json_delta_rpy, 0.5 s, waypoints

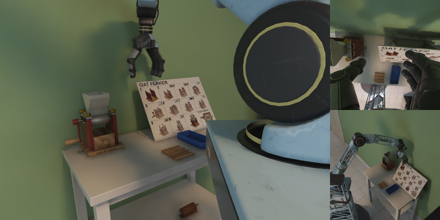R 400 -718 1112, 10 -11 -99, -74 -67 0, 103, tips 0 -64 176, 30 62 178, 0 62 178, -30 62 178. Base. Camera 216 295 1155, 9 -97 -22, -100 -9 -4

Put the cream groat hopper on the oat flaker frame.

{"arm": {"position": {"x": -148.0, "y": -126.4, "z": 7.9}, "rotation": {"roll": -6.9, "pitch": -6.2, "yaw": 4.0}, "thumb": {"thumb_x": 0.0, "thumb_y": 0.0, "thumb_z": -0.1}, "index": {"index_x": 0.0, "index_y": 0.4, "index_z": 0.0}, "middle": {"middle_x": 0.0, "middle_y": 0.4, "middle_z": 0.0}, "ring": {"ring_x": 0.0, "ring_y": 0.4, "ring_z": 0.0}}}
